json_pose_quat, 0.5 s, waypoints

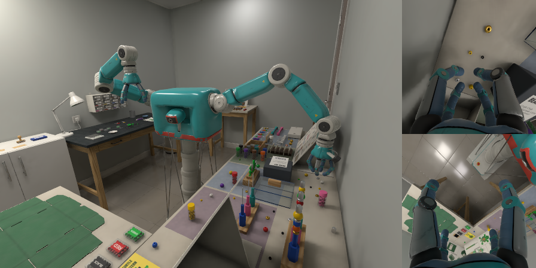R 349 -61 398, 0 0 -100, 0 100 0, 126, tips 0 -73 123, 72 0 123, 0 72 123, -72 0 123. L 86 763 72, -4 -3 -100, 96 -27 -3, 28, tips 0 21 123, 21 0 124, 0 -21 123, -21 0 123. Base. Camera 983 733 496, -80 -52 -29, -53 85 -5
{"right": {"position": [0.349, -0.061, 0.398], "rotation": [0.001, 0.000, -1.000, 0.000], "gripper": 0.126, "thumb": [0.000, -0.073, 0.123], "index": [0.072, 0.000, 0.123], "middle": [0.000, 0.072, 0.123], "ring": [-0.072, 0.000, 0.123]}, "left": {"position": [0.086, 0.763, 0.072], "rotation": [0.000, 0.795, 0.606, -0.028], "gripper": 0.028, "thumb": [0.000, 0.021, 0.123], "index": [0.021, 0.000, 0.124], "middle": [0.000, -0.021, 0.123], "ring": [-0.021, 0.000, 0.123]}, "base": [0.000, 0.000, 0.000]}

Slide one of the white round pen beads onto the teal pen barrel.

{"right": {"position": [0.350, -0.060, 0.398]}, "left": {"position": [0.056, 0.782, 0.042], "rotation": [0.000, 0.838, 0.546, 0.004], "index": [0.022, 0.000, 0.124]}}
